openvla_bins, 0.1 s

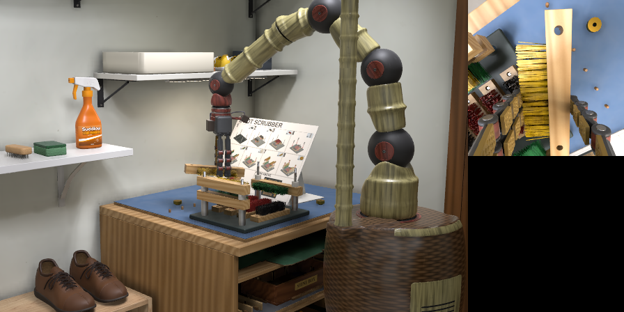R -44 42 2088, -1 98 19, -27 -18 95, 62. Base. Camera 541, 1 -99 -17

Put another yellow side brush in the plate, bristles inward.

141 124 124 126 153 131 101 128 128 128
